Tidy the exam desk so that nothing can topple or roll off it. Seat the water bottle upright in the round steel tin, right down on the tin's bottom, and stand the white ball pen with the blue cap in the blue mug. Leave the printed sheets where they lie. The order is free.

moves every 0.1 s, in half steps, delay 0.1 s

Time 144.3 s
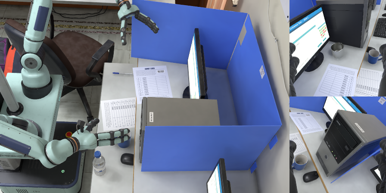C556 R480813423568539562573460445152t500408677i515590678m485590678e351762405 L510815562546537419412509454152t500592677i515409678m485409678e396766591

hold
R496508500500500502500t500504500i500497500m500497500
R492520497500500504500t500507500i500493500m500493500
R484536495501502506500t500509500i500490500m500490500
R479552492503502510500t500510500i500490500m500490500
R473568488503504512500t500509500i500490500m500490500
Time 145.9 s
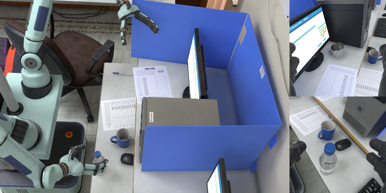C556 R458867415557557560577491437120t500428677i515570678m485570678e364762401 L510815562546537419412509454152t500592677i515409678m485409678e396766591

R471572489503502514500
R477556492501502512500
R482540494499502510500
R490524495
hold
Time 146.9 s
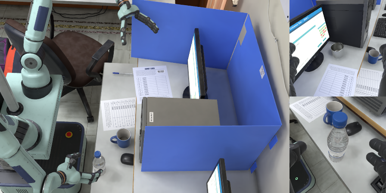C556 R452885413551562560576500435117t500429676i515569678m485569678e379765397 L510815562546537419412509454152t500592677i515409678m485409678e396766591

R522538524t500510500i500489500m500489500
R526546528t500508500i500489500m500489500
R527548531t500506500i500489500m500489500
R524542528t500505500i500495500m500495500
R518534522t500506500i500496500m500496500
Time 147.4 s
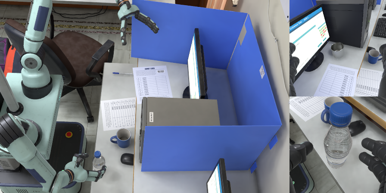C556 R458896420551562560576500435089t500442676i515553678m485553678e393770394 L510815562546537419412509454152t500592677i515409678m485409678e396766591

R513526515t500499501i500497500m500497500
R509518511t500511500i500487499m500487499
R505510507t500503500i500499500m500499500
Rt500509499i500496500m500496500
Rt500498500i500506501m500506501
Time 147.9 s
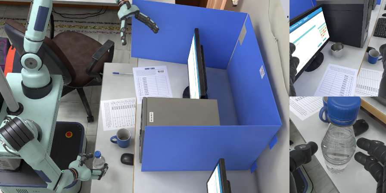C556 R461901423551562560576500435074t500450677i515546678m485546678e401774393 L510815562546537419412509454152t500592677i515409678m485409678e396766591

Ri500504500m500504500
hold
hold
Rt500504500i500496500m500496500
Rt500505500i500495500m500495500
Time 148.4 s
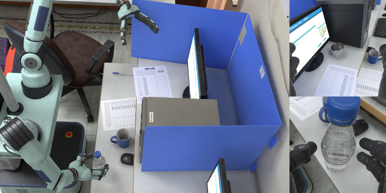C556 R461901423551562560576500435079t500449677i515550678m485550678e401774393 L510815562546537419412509454152t500592677i515409678m485409678e396766591

R502500502t500505500i500495500m500495500
Rt500505500i500495500m500495500
R502502502t500505500i500495500m500495500
Rt500505500i500495500m500495500
Rt500505500i500495500m500495500
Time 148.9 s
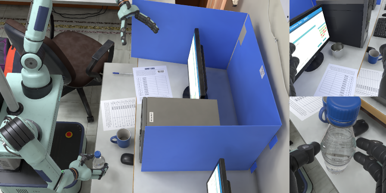C556 R461902423551562560576500435063t500457677i515542678m485542678e402774393 L510815562546537419412509454152t500592677i515409678m485409678e396766591

Rt500505500i500495500m500495500
Rt500499500i500495500m500495500
Rt500505499i500497499m500497499
Rt500515497i500490498m500490498
Rt500525493i500484496m500484496
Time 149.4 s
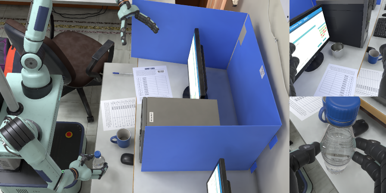C556 R461902423551562560576500435058t500459677i515539678m485539678e402774393 L510815562546537419412509454152t500592677i515409678m485409678e396766591

Rt500526493i500481496m500482496
Rt500526493i500480496m500480496
hold
hold
hold
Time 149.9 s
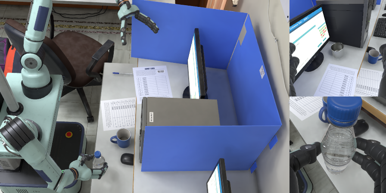C556 R461902423551562560576500435055t500461676i515538678m485538678e402774393 L510815562546537419412509454152t500592677i515409678m485409678e396766591

hold
hold
hold
R504490504
R505480510
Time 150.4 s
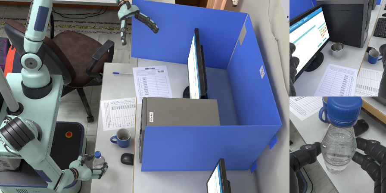C556 R461902423551562559576500435055t500461676i515538678m485538678e402774393 L510815562546537419412509454152t500592677i515409678m485409678e396766591

R508464519
R512450525
R514446525
R512450525
R508460519
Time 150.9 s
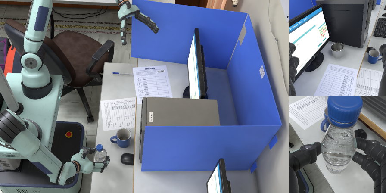C556 R464891429551562559576500435055t500461676i515539678m485538678e394768397 L510815562546537419412509454152t500592677i515409678m485409678e396766591

R507470515
R503484506
hold
hold
R503486508502504500500
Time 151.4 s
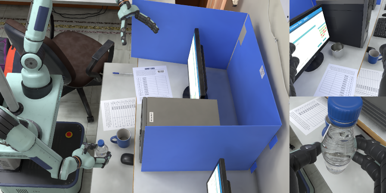C556 R466887431551562560576500435055t500461676i515539678m485538678e388766399 L510815562546537419412509454152t500592677i515409678m485409678e396766591

R508470519502510500500
R515454531500514500500
R520442542500520498500
R529432557500524498500
R533426563500526500500
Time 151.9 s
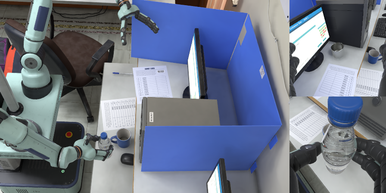C556 R470877439558561553567500426055t500461676i515539678m485538678e378763402 L510815562546537419412508454152t500592677i515409678m485409678e396766591

R527440555500522500500
R521460538500516498500
R517472530500512498500
R515472529500512498500
R515472531500512500500
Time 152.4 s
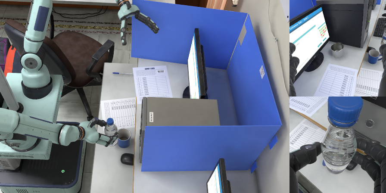C556 R476865450566562542554500416055t500461676i515539678m485538678e368761404 L510815562546537419412509454152t500592677i515409678m485409678e396766591

R512478525500508500500
R509486515500504498500
R505490507500504498500
R503492506
R503492506
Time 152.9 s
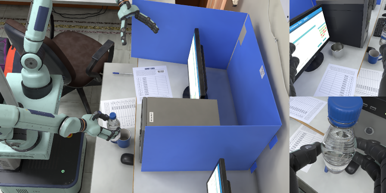C556 R479861455569562538549500413055t500461676i515539678m485538678e368760405 L510815562546537419412509454152t500592677i515409678m485409678e396766591

R501494506502502500500
R501494506
R501496508500502500500
R503494506500504500500
R503494506
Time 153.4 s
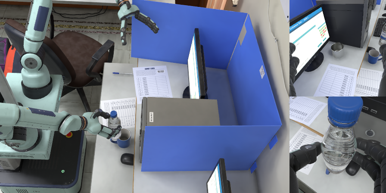C556 R480860457569562537547500412055t500461676i515539678m485538678e368760406 L510815562546537419412509454152t500592677i515409678m485409678e396766591

R503492506500502498500
R503494508500502498500
R503494508500502500500
R501494508500502500500
R501492506500502500500
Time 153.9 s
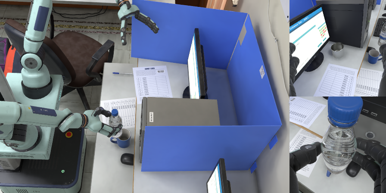C556 R481859459570561536545500411055t500461676i515539678m485538678e369760407 L510815562546537419412509454152t500592677i515409678m485409678e396766591

R501492506500502500500e501496514
R503492508500502500500e501494516
R503494508500504500500e500496518
R505496510e505496516
R505494510e505496516
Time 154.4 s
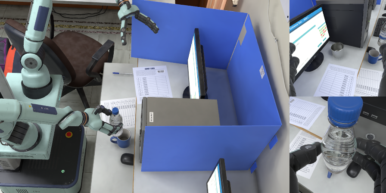C556 R482858460571562534544500410055t500461676i515539678m485538678e369759409 L510815562546537419412508454152t500592677i515409678m485409678e396766591

R505492510500502498500e503496516
R505490510500504498500e500496518
R503490510e498496520
R503492508500502500500e498496518
R503494508500502500500e500496518
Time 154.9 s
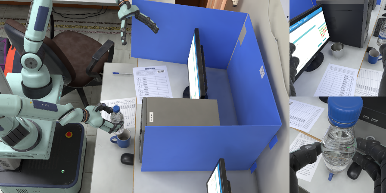C556 R483857462572561533541500409055t500461676i515539678m485538678e369758413 L510815562546537419412509454152t500592677i515409678m485409678e396766591

R503496508e502496518
R505496510500502500500
R509492515500506500500
R510490521500506500500
R512490523500506500500
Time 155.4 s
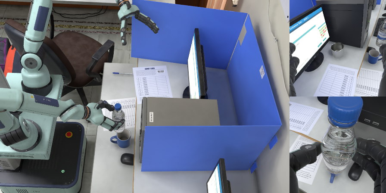C556 R485855465573561530538500408055t500461676i515539678m485538678e370756419 L510815562546537419412509454152t500592677i515409678m485409678e396766591

R512490523500506500500
R512490521500508500500
R512490523500508500500
R512490523500506500500
R512490521500506498500
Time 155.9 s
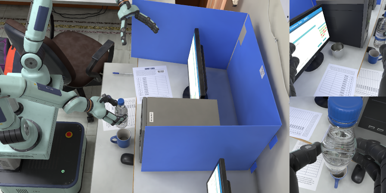C556 R488853471574562525532500405055t500461676i515539678m485538678e370754432 L510815562546537419412509454152t500592677i515409678m485409678e396766591

R518488528500510498500
R530484545500516500500
R543482562500520500500
R554482567500522500500
R567482564500524498500
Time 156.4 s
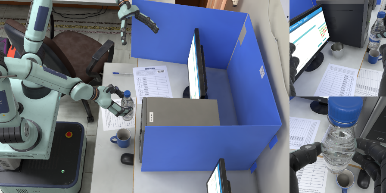C556 R496851482577562515519500402055t500461676i515539678m485538678e371755454 L510815562546537419412509454152t500592677i515409678m485409678e396766591

R581482559500526498500
R594484555500524500500
R601488543500518500500e580536553
R606492526500510498500e593528516
R607492512e599526495
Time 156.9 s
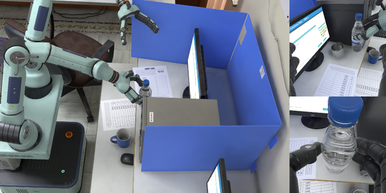C556 R520848496578562499499499400055t500461676i515539678m485538678e384765481 L510815562546537420412509453152t500592677i515409678m485409678e396766591

R608494504
R605496497
R593496492
R577494489
R555494491
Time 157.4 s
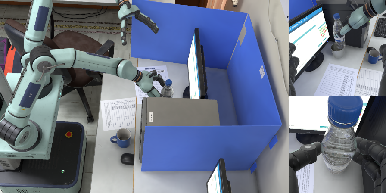C556 R546848497578562498498499400055t500461676i515539678m485538678e409773478 L510815562546537419412509454152t500592677i515409678m485409678e396766591

R537494493
R516492495
R504492496
hold
hold
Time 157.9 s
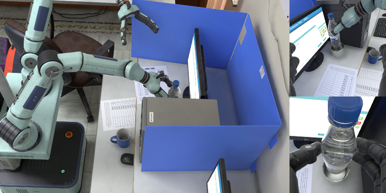C556 R553848496579562499499500400055t500461676i515539678m485538678e417776476 L510815562546537419412509454152t500592677i515409678m485409678e396766591

hold
hold
Rt500524494i500479495m500480495
R498494500
hold
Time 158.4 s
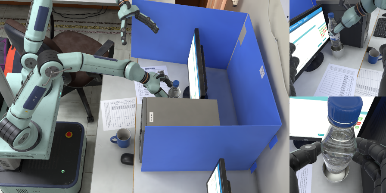C556 R553848496579561499499500400055t500461676i515538678m485538678e417776475 L510815562546537419412509454152t500592677i515409678m485409678e396766591

hold
hold
R498508498
R498522498
R498538500
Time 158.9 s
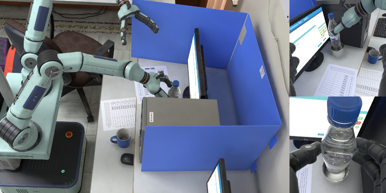C556 R553849496579561499499500400055t500461677i515538678m485538678e417776476 L510815562546537419412509454152t500592677i515409678m485409678e396766591

R498548502
R498556500
R498558500e514522521
R498556500
R498552500
